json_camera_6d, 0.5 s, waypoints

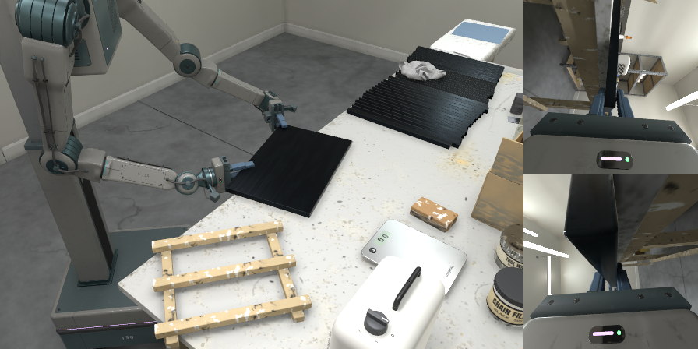R -37 -20 1404, 93 -23 28, 1 79 61, 18. L 81 -167 1589, 27 59 -76, -1 -79 -62, 21. Camera 854, -1 -79 -61
{"right": {"position": [-0.037, -0.020, 1.404], "rotation": [0.358, 0.568, -0.741, 0.009, 0.791, 0.611], "gripper": 0.018}, "left": {"position": [0.081, -0.167, 1.589], "rotation": [0.963, -0.171, 0.208, -0.008, -0.788, -0.615], "gripper": 0.021}}

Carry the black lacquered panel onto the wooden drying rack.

{"right": {"position": [-0.038, -0.028, 1.398], "rotation": [0.358, 0.567, -0.741, 0.008, 0.792, 0.610], "gripper": 0.000}, "left": {"position": [0.080, -0.174, 1.584], "rotation": [0.963, -0.172, 0.207, -0.009, -0.788, -0.615], "gripper": 0.000}}
